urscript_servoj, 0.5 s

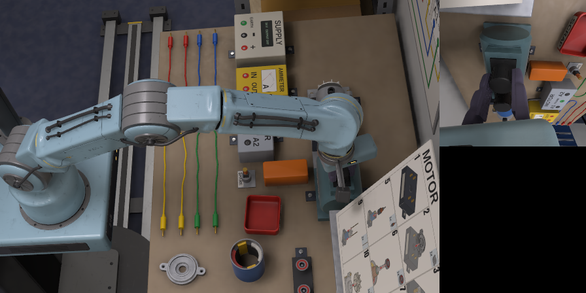R joints 16 47 21 66 -40 82 -125, 690 -68 144, 1 -1 -100, -96 -28 0, 27. Torso joints 506. Camera 606 -789 1434, -10 53 -84, 99 0 -11
servoj([0.2835, 0.8237, 0.3596, 1.1567, -0.6970, 1.4237, -2.1858])
rq_move(159)
set_torso([0.506])

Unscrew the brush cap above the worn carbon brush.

servoj([0.2673, 0.8178, 0.3317, 1.1649, -0.6770, 1.4175, -2.0684])
rq_move(106)
